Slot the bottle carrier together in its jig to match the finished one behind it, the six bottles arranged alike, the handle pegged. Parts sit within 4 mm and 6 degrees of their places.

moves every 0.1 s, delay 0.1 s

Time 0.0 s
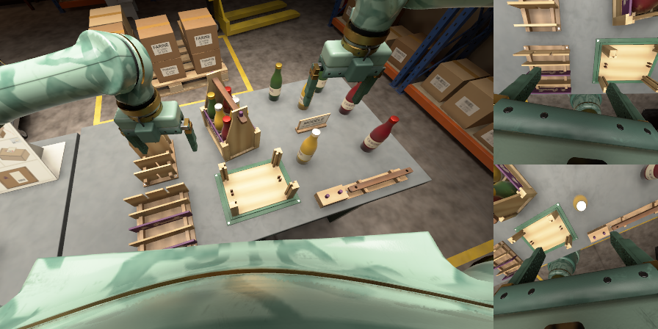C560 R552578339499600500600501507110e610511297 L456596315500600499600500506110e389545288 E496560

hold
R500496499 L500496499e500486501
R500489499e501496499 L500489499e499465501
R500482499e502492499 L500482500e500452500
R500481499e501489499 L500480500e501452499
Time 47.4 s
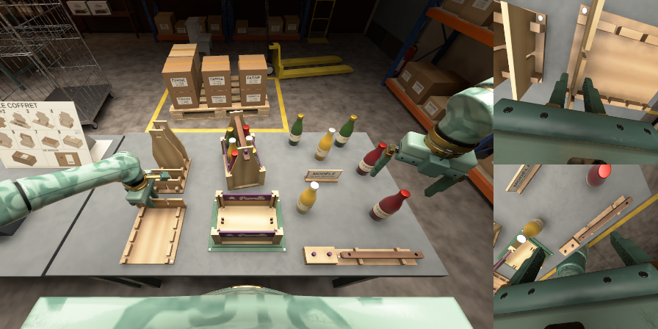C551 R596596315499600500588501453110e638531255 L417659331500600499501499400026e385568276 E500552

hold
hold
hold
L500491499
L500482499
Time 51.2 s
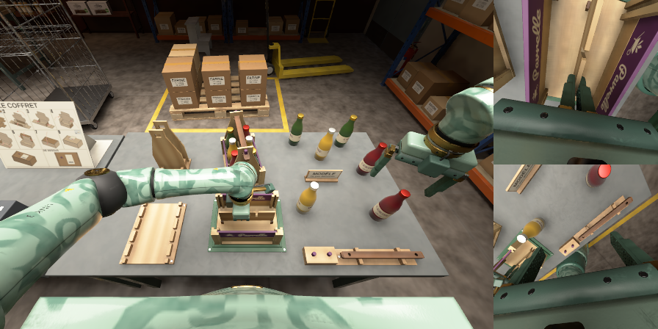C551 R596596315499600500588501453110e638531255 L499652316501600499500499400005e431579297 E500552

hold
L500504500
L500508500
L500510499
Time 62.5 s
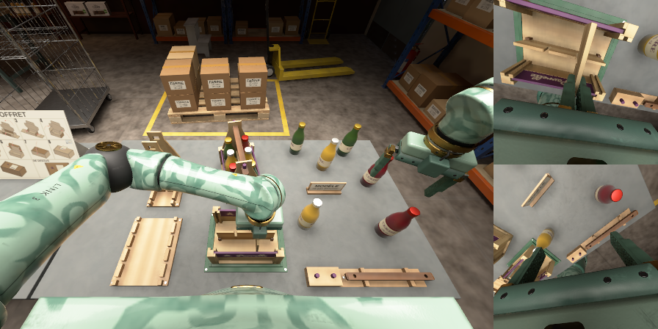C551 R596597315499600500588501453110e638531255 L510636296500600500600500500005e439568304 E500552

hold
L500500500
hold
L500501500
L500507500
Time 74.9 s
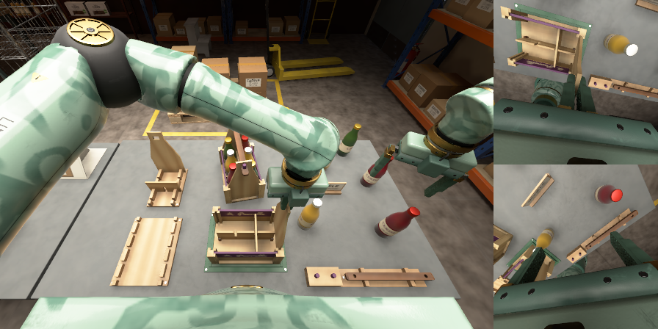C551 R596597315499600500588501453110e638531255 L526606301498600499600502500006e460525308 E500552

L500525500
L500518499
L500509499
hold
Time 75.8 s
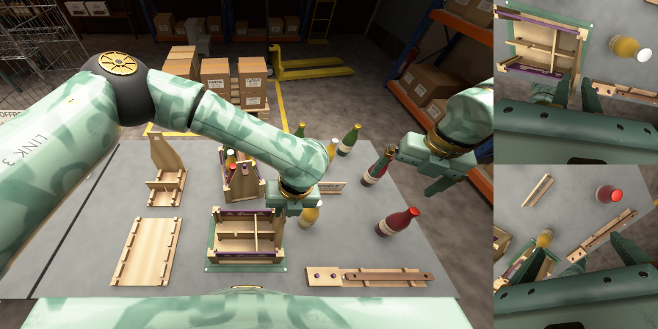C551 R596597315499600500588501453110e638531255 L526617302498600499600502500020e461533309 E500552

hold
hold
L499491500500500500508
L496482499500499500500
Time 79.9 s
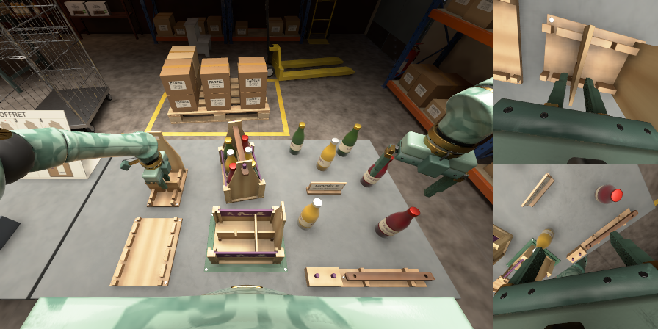C551 R596597315500600500588501453110e638531255 L424656349500600499500501600028e403554298 E500552

hold
hold
L500500500501500500472
hold
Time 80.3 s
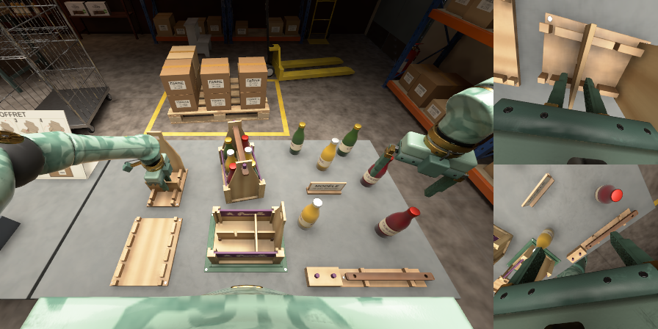C551 R596596315500600500588501453110e638531255 L424659349500600498500502600028e404556298 E500552

hold
hold
hold
hold
L500491499
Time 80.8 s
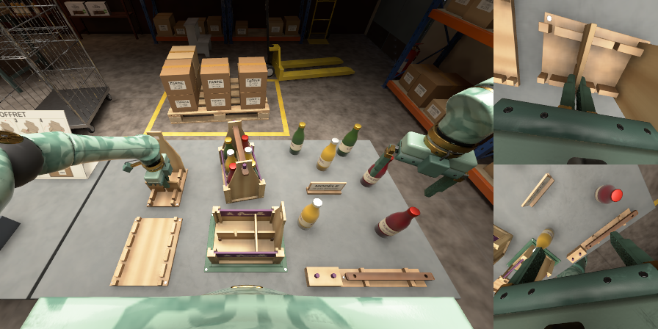C551 R596597315499600500588501453110e638531255 L424659349500600499500501600005e404556298 E500552

L500481499
L501469500
L503461500499501500500
L510455501499503500500e492469500
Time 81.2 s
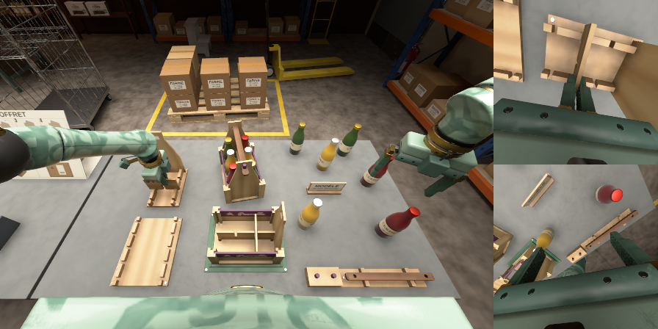C551 R596596315499600500588501453110e638531255 L424652349500600500500500600005e401551298 E500552

L518454501499506500500e497469502
L527461500499511500500e503476504
L535471498499515500500e509482506
L539483495500517500500
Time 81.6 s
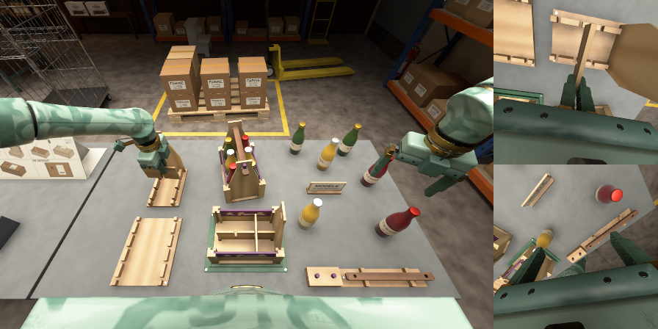C551 R596596315500600500588501453110e638531255 L431633350500600499509501600005e399539298 E500552

L540491492500518500500
L538495489500519500500
L535498486500519499500
L530499482500519499500
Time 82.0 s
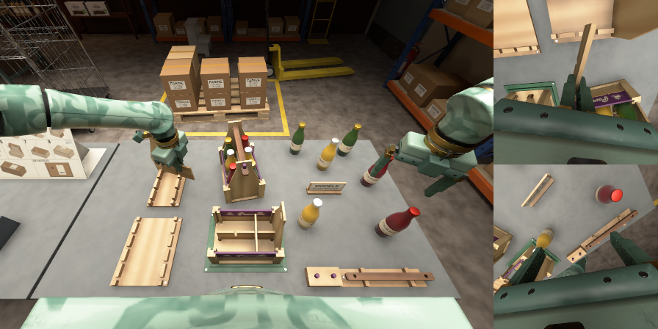C551 R596596315500600500588501453110e638531255 L447629347499600499535501594005e405536302 E500552

L528500478499519500500
L525499475500518500500
L523500474500518500500
L521500473500519500500
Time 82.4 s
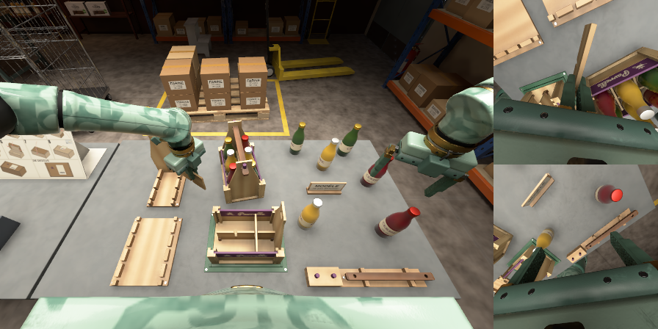C551 R596596315500600500588501453110e638531255 L459628338500600499559501581005e408536303 E500552

L521500471499519500500
L520499471499519500500
L520499470500519500500
L519500470500519500500
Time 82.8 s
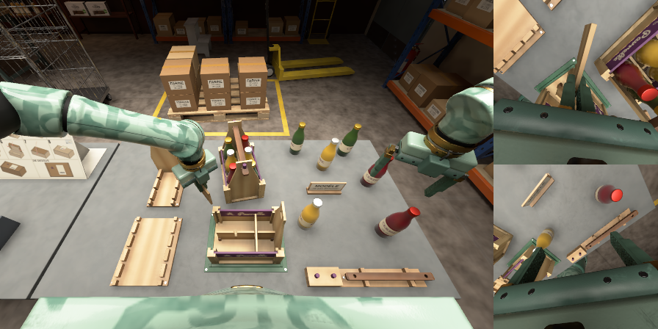C551 R596596315500600500588501453110e638531255 L468628326499600499579501561005e410535305 E500552

L519500470499518500500
L521500470499518500500
L523500469500519500500
L525500470500519500500
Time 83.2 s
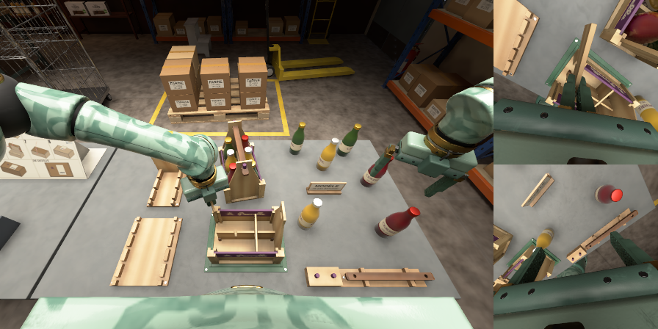C551 R596596315500600500588501453110e638531255 L477628314499600499593501537005e415536307 E500552

L526501470500518500500
L526503472500517499500
L525506475500515499500
L519510483499510500500
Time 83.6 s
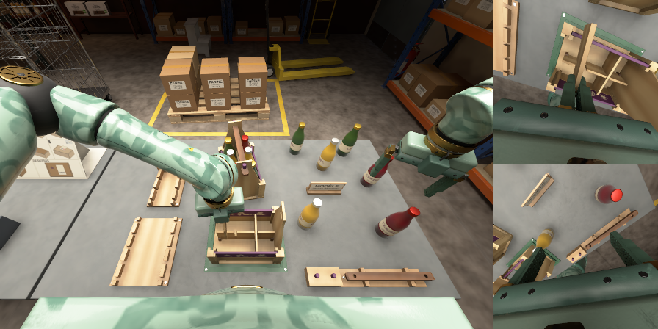C551 R596596315500600500588501453110e638531255 L486629302499600499599501514005e425538309 E500552

L511511490500505500500
L505508495500502500500
hold
hold
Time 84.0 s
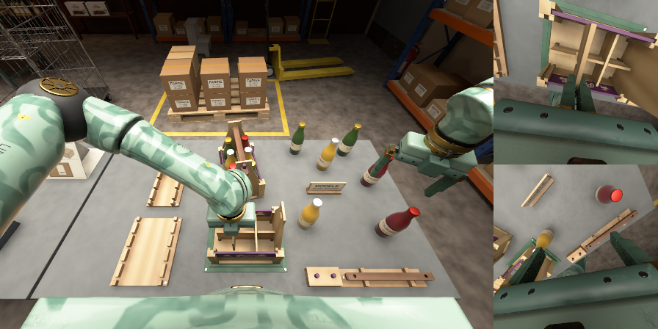C551 R596596315500600500588501453110e638531255 L493633296499600499600501501005e432542310 E500552

hold
L499501500502500499500
L499502501503500499500
L499502500
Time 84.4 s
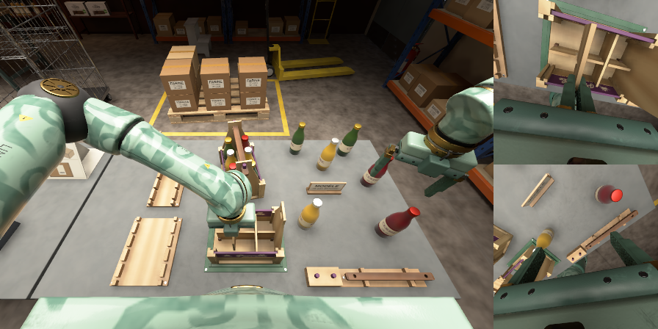C551 R596596315499600500588501453110e638531255 L493634296500600501600500501005e432542310 E500552

L499502499501500500500
L500503498
L500503499499500500500
L500503500498500500500
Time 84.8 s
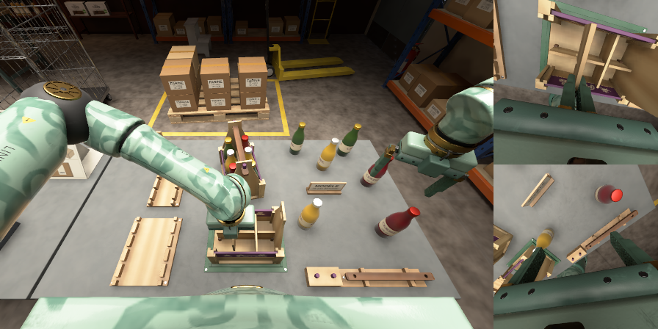C551 R596596315499600500588501453110e638531255 L493635296500600502600500501005e432543310 E500552

L500502501498500500500
hold
L500500500
hold
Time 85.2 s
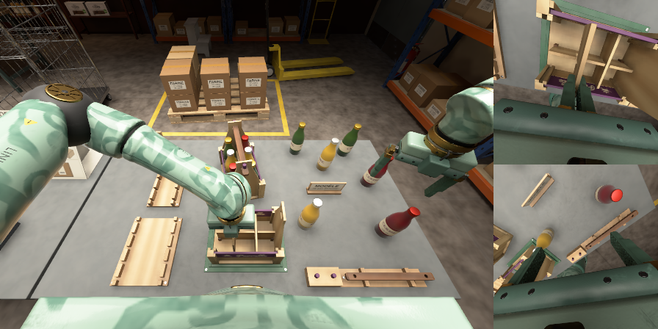C551 R596596315499600500588501453110e638531255 L493636296500600500600500500005e432544310 E500552

hold
L500508500499500500500
L500516500
L500524500
L500529500
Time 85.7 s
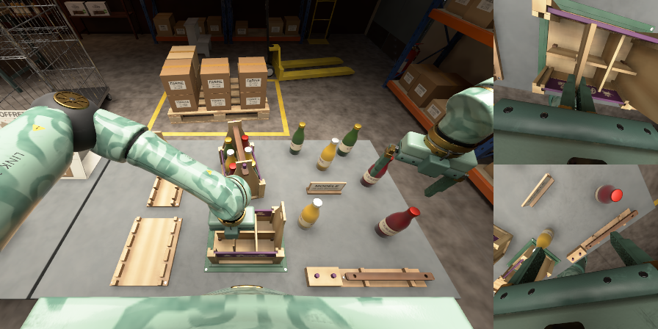C551 R596596315499600500588501453110e638531255 L493640296500600498600500501005e432547310 E500552

L500532499
L500531499
L500524500
L500516500
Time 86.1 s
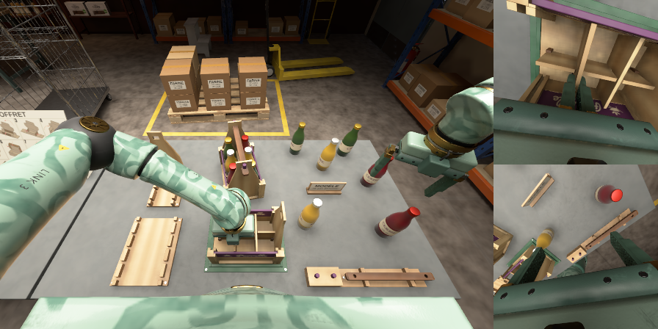C551 R596596315500600500588501453110e638531255 L493654296500600498600500501005e434556308 E500552

L499508500
hold
hold
L500500499
L500500499500500500515
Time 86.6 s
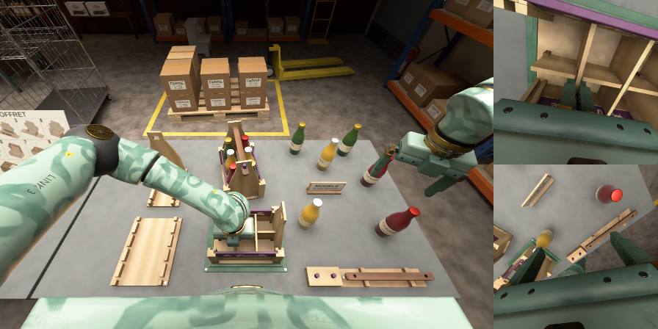C551 R596596315499600500588501453110e638531255 L493657296500600499600500500005e434560307 E500552

hold
hold
hold
hold
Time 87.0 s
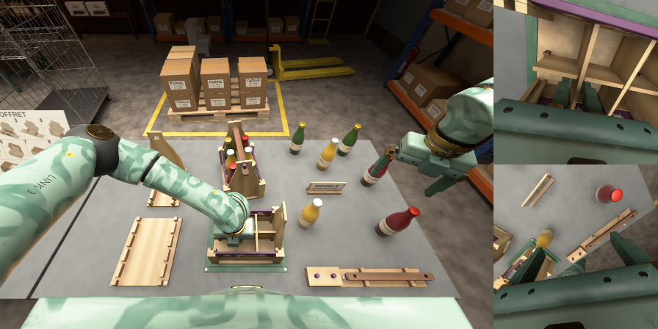C551 R596596315499600500588501453110e638531255 L493657296500600499600500500020e434560307 E500552

hold
L500500500500500500480
hold
hold
hold
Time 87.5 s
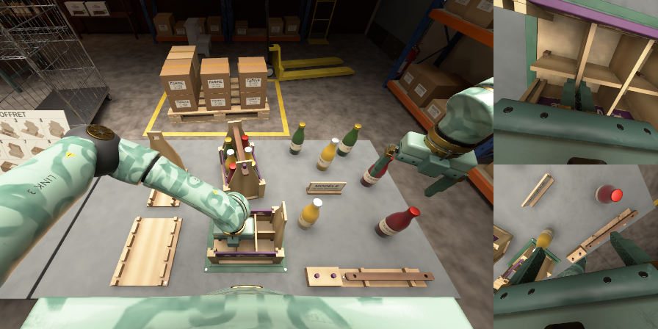C551 R596596315499600500588501453110e638531255 L493657296500600499600500500005e434560307 E500552

hold
hold
L499500500
hold
L499500499500500500515
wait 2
L500499500
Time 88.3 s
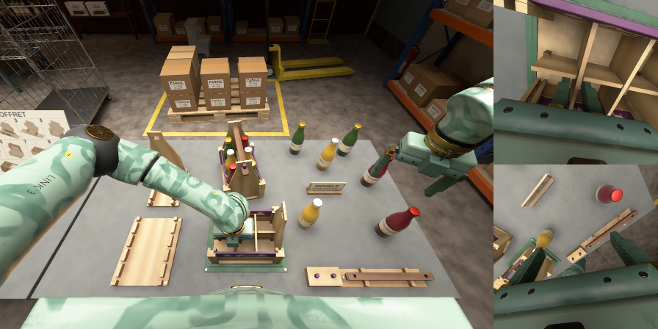C551 R596596315499600500588501453110e638531255 L493657296500600499600500500020e434560307 E500552

hold
hold
hold
hold
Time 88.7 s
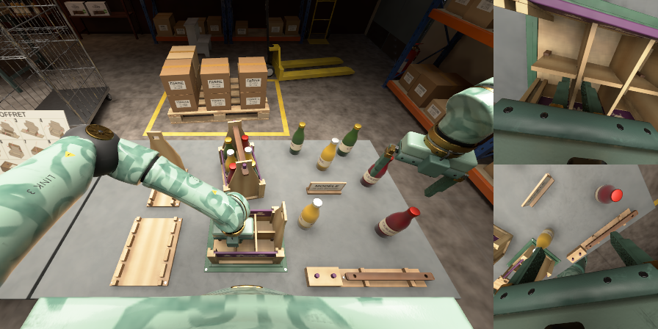C551 R596596315499600500588501453110e638531255 L493657296500600499600500500020e434560307 E500552

L501492501500499500510
L501483503500498500500
L496473508500496500500
L490468512500493500500e487471505
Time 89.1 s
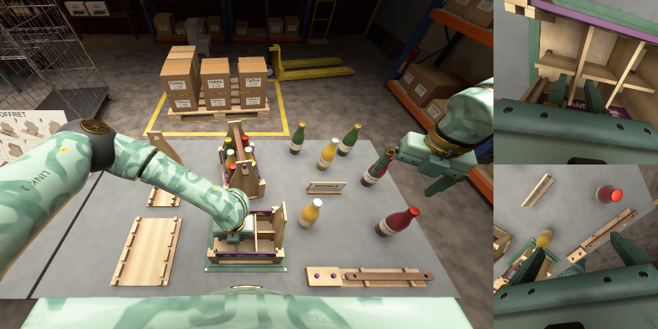C551 R596596315499600500588501453110e638531255 L493652297500600499600500502030e434558308 E500552

L478467516500489500500
L466470516499486501500
L458475515499484501500
L453479514500483501500
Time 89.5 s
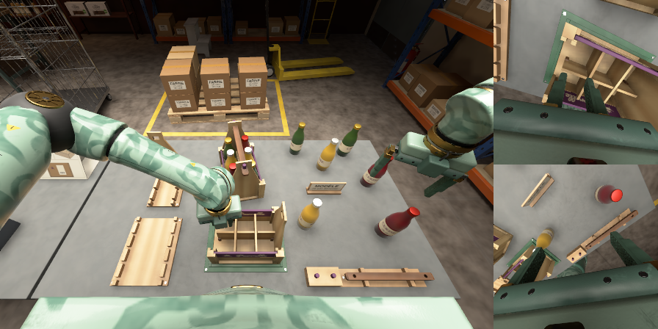C551 R596597315499600500588501453110e638531255 L484640303500600499599500516030e424546309 E500552

L451483512500483501500
L450485513500483501500
L449487513499482501500e455491475
L449487514499482501500e456497471
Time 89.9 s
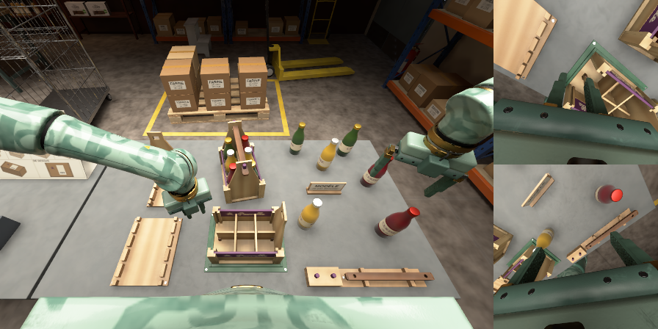C551 R596597315499600500588501453110e638531255 L462632309499600499590501543030e404537302 E500552

L450487515500482501500
L452488517500482501500
L453488519499481501500
L455488521499481501500
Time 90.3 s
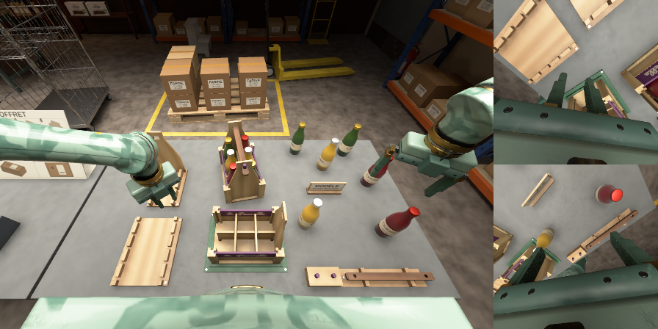C551 R596596315499600500588501453110e638531255 L441626316499600498575502566030e388535289 E500552

L457486525500482501500
L460486528500482501500
L465485533499482501500
L470484538499482501500
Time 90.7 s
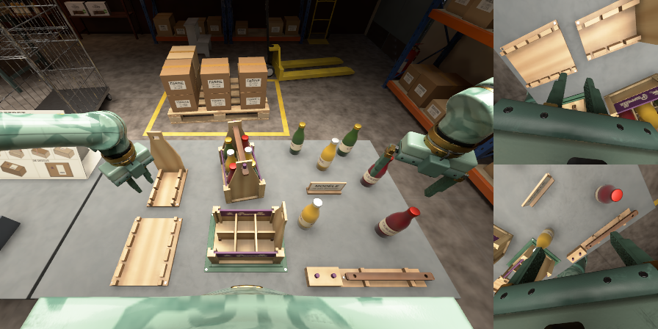C551 R596596315499600500588501453110e638531255 L423621327499600497554503584030e381532282 E500552

L478483544500482501500
L485483546500482501500
L492484548500483501500
L498485550500484501500
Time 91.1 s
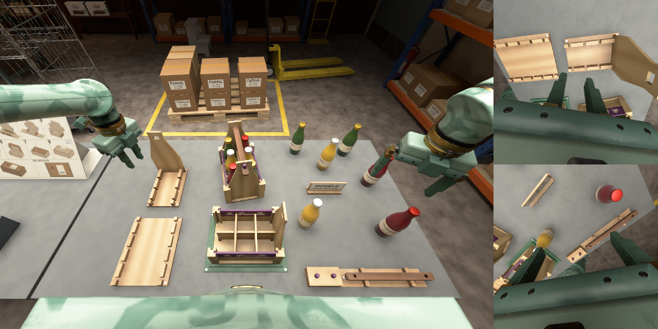C551 R596596315500600500588501453110e638531255 L415614346500600495530505595030e385530287 E500552

L503488551500485501500
L507490551500485501500
L510494545501488501500
L510499537501491501500
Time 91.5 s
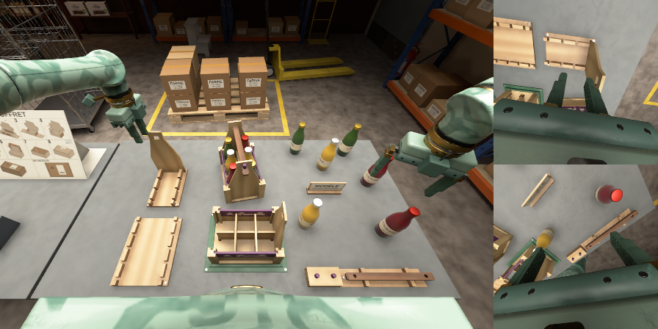C551 R596596315500600500588500453110e638531255 L416609367500600494508506599030e402533300 E500552

L508506526501494501500
L506510515501496501500
L503509506
hold
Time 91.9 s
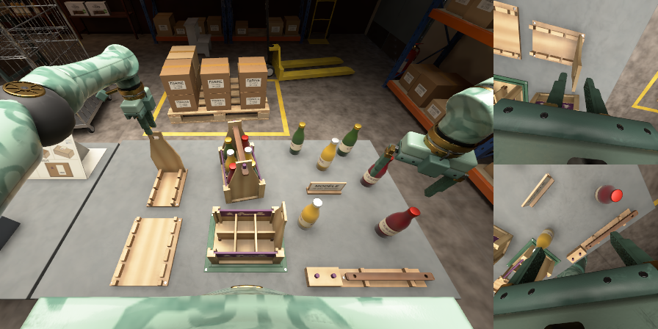C551 R596596315500600500588501453110e638531255 L419611377500600495500505600030e422542308 E500552

hold
L500500500500500500500
hold
hold
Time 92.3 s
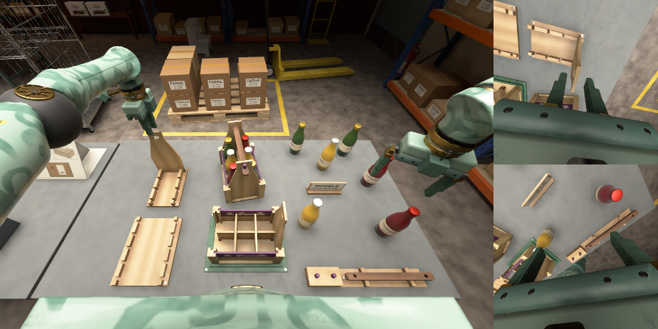C551 R596596315500600500588501453110e638531255 L419612377500600495500505600030e424544309 E500552

L500508499e514512502
L500516498
L500520496e512515500
L500514498e503509500
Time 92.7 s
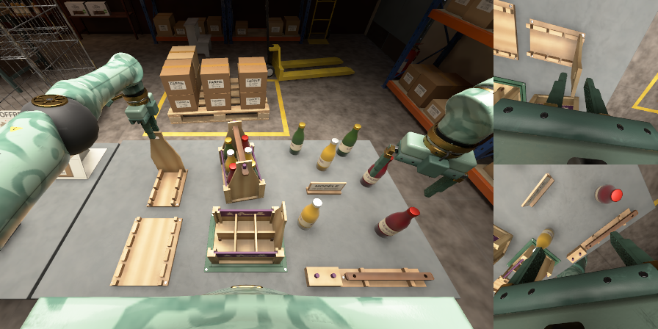C551 R596597315499600500588501453110e638531255 L419616377500600495500505600030e428548309 E500552

L500508499e499504499
hold
hold
L500499500500500500470
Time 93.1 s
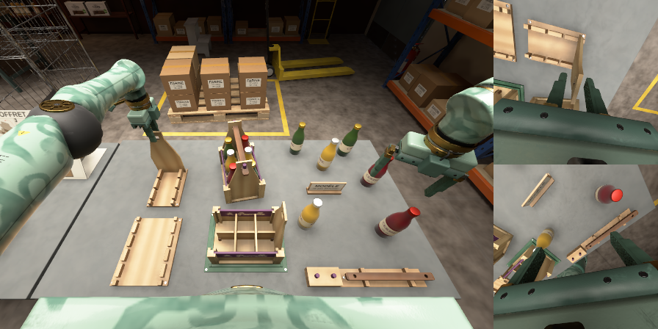C551 R596596315500600500588501453110e638531255 L419619376500600495500505600030e429550309 E500552

hold
hold
hold
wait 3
L500491500e496495501
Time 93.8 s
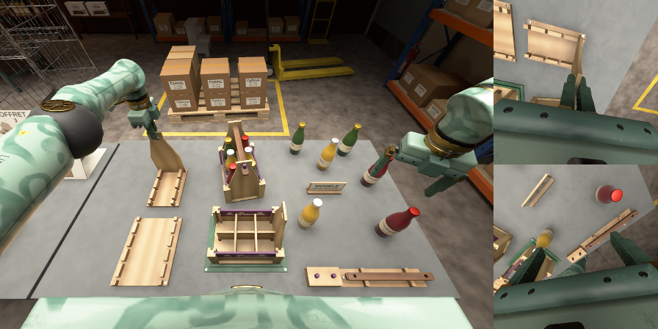C551 R596596315499600500588501453110e638531255 L419619377500600495500505600005e429550309 E500552

L500482501e486486500
L502473499500501500500e470476497
L504471494500503500500
L510472485500507500500
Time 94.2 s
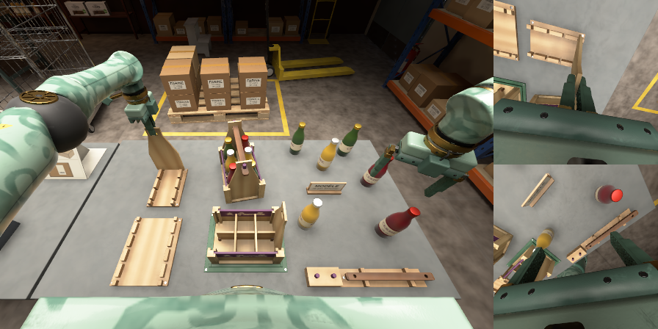C551 R596596315499600500588501453110e638531255 L420613377500600495500505600005e423544308 E500552

L516477475500511499500
L520482468500515499500
L522486465500518499500
L523490464500519499500
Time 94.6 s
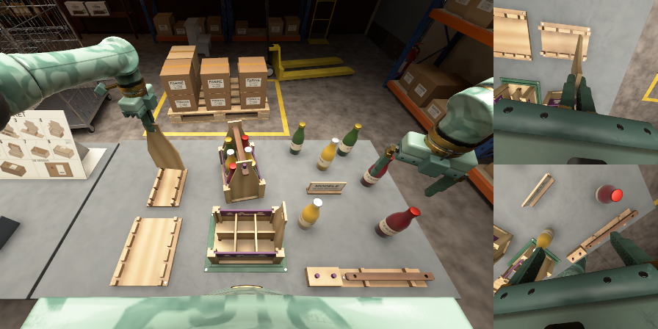C551 R596596315499600500588501453110e638531255 L425604370499600495512505599005e406533302 E500552

L522492464499519499500
L520493465499519499500
L519493466500519499500
L519494466500520500500
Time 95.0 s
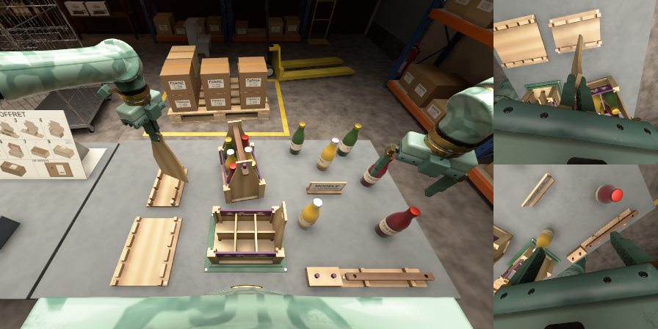C551 R596596315499600500588501453110e638531255 L435599353499600496542504591005e396529296 E500552

L519494467500520500500
L519494467500520500500
L519494467499520499500
L519495468499520499500
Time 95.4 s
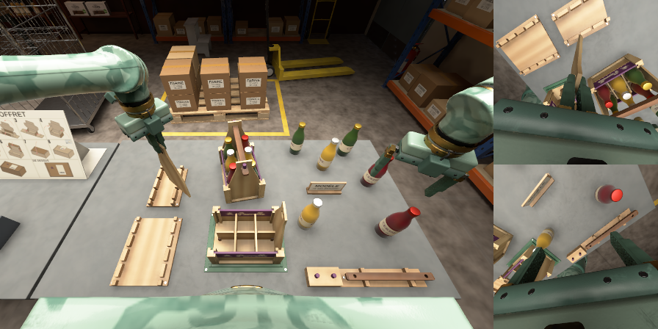C551 R596596315499600500588501453110e638531255 L442597341498600498563503577005e391527292 E500552

L519495468500519499500
L521494468500519500500
L523494469500520500500
L525494470499520499500
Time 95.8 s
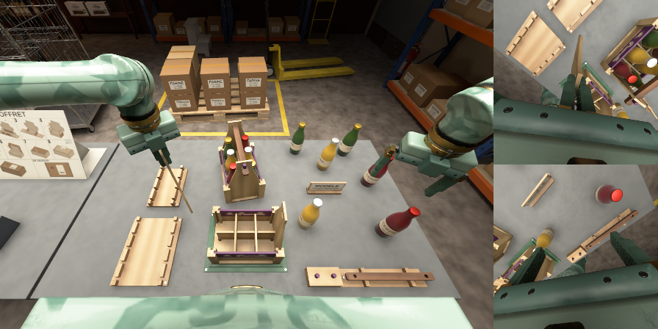C551 R596596315500600500588501453110e638531255 L451595326498600499584502554005e390526291 E500552

L526493470499520499500
L528493470500519499500
L530493471500519499500
L532494473500518499500
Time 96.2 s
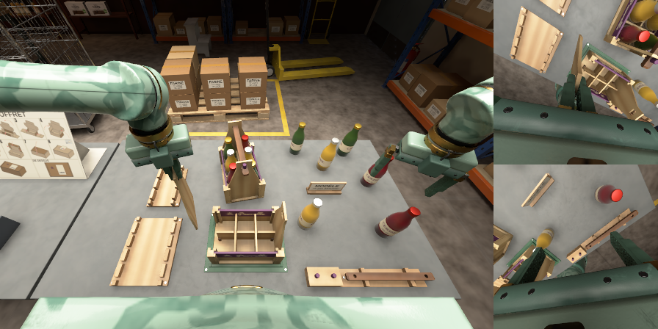C551 R596596315500600500588501453110e638531255 L462592313499600499596501527005e394524293 E500552

L532496476500516500500
L527500481500513500500
L518504487499508499500
L509505493499504499500
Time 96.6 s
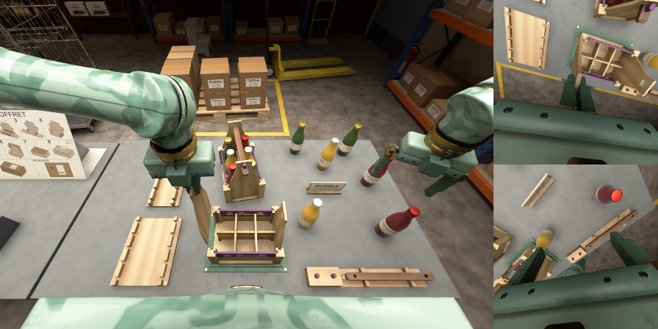C551 R596596315500600500588501453110e638531255 L474591303499600500600501504005e404522300 E500552

hold
hold
hold
L500501497502500500500
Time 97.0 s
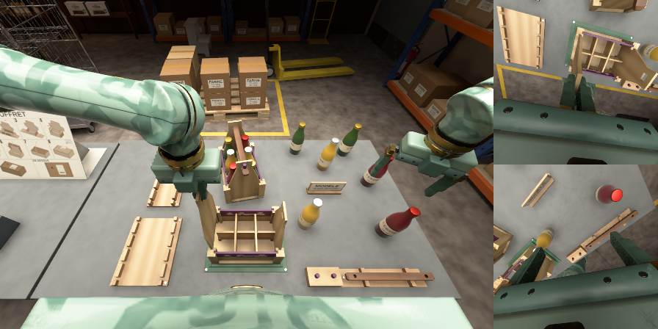C551 R596596315500600500588501453110e638531255 L477592301500600499600500500005e406523301 E500552

L500503495504500500500
L500503495
L500502497
L500502499
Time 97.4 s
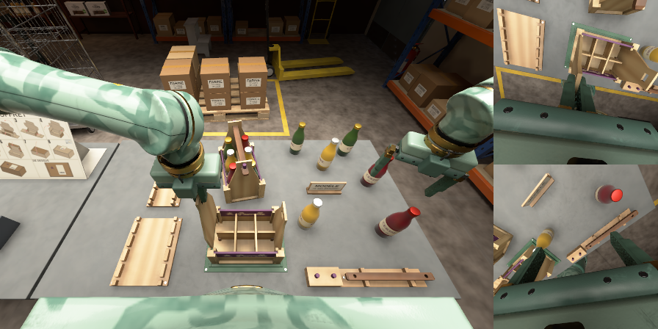C551 R596596315499600500588501453110e638531255 L477593300500600503600500500005e406523301 E500552

L500502500499500500500
L500503502498500500500
L500503503498500500500
L500502503
